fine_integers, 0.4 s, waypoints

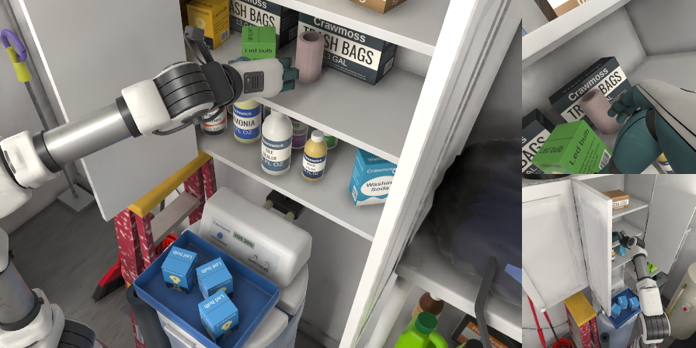R 798 -252 1508, 76 48 -44, 54 -84 0, 88, tips 15 -4 124, 21 99 126, 4 98 126, -13 99 122. Camera 168 -639 1991, 59 36 -73, 53 -85 1
79837,-25159,150820,-23433,-6812,-14586,8782,1513,-449,12449,2115,9870,12579,385,9796,12567,-1273,9872,12177

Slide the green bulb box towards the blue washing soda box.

85165,-21556,150381,-24603,-4862,-15267,8766,1516,-448,12451,2110,9866,12581,389,9811,12567,-1267,9930,12169
